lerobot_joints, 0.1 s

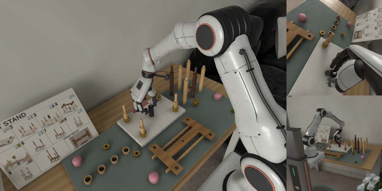R joints 12 35 92 4 66 -124, 623 -79 107, -4 -32 -95, 15 94 -32, 34, tips 21 39 176, 33 94 178, 9 94 178, -14 57 94, -30 55 84. Torso joints 496. Base. Camera 84 351 781, 62 -45 -65, -65 -76 -9
{"j1.pos": 12.3, "j2.pos": 35.2, "j3.pos": 91.6, "j4.pos": 4.4, "j5.pos": 65.6, "j6.pos": -124.2, "grip.pos": 25, "thumb_x.pos": 21.4, "thumb_y.pos": 38.6, "thumb_z.pos": 176.4, "index_x.pos": 33.5, "index_y.pos": 93.7, "index_z.pos": 177.9, "middle_x.pos": 9.3, "middle_y.pos": 93.9, "middle_z.pos": 177.6, "ring_x.pos": -14.3, "ring_y.pos": 57.1, "ring_z.pos": 93.5, "little_x.pos": -30.2, "little_y.pos": 55.3, "little_z.pos": 84.4, "t1.pos": 495.5, "forward.pos": 0.0, "left.pos": 0.0, "turn_left.pos": 0.0}

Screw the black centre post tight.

{"j1.pos": 12.3, "j2.pos": 35.7, "j3.pos": 90.8, "j4.pos": 3.6, "j5.pos": 66.6, "j6.pos": -124.8, "grip.pos": 25, "thumb_x.pos": 20.9, "thumb_y.pos": 38.5, "thumb_z.pos": 176.4, "index_x.pos": 33.5, "index_y.pos": 93.8, "index_z.pos": 177.9, "middle_x.pos": 9.3, "middle_y.pos": 94.0, "middle_z.pos": 177.5, "ring_x.pos": -14.4, "ring_y.pos": 57.3, "ring_z.pos": 93.2, "little_x.pos": -30.4, "little_y.pos": 55.3, "little_z.pos": 84.5, "t1.pos": 495.5, "forward.pos": 0.0, "left.pos": 0.1, "turn_left.pos": 0.0}
